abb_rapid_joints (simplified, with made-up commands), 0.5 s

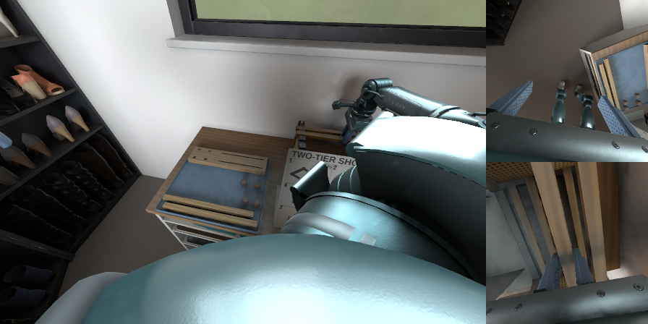R joints 109 113 -110 78 -98 81 -69, 202 -717 189, 6 -7 -100, 58 -81 9, 22. L joints 121 28 -108 73 117 -96 42, 526 169 436, 0 0 -100, 0 -100 0, 110. Torso joints 424. Base. Head -42 47. Camera 88 -53 612, 51 -46 -73, -67 -74 0
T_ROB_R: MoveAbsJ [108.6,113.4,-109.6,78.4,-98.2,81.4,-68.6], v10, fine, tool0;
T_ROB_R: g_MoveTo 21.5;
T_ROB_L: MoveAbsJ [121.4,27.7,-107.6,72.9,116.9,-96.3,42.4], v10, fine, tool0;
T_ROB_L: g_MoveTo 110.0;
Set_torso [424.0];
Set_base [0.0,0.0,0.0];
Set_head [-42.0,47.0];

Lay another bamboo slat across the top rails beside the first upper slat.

T_ROB_R: MoveAbsJ [108.4,109.2,-112.1,72.1,-94.2,83.4,-71.0], v60, fine, tool0;
T_ROB_R: g_MoveTo 0.2;
